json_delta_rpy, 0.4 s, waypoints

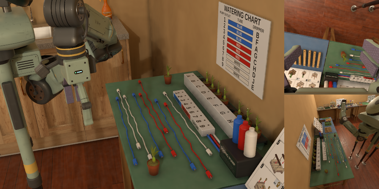R 258 -513 345, 0 0 -100, 0 100 0, 120. Base. Camera 133 -1215 720, 34 83 -44, 91 -41 -6

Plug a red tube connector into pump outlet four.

{"arm": {"position": {"x": 17.3, "y": 18.8, "z": -15.0}, "rotation": {"roll": -1.9, "pitch": 0.5, "yaw": 6.0}, "grip": 0.67}}
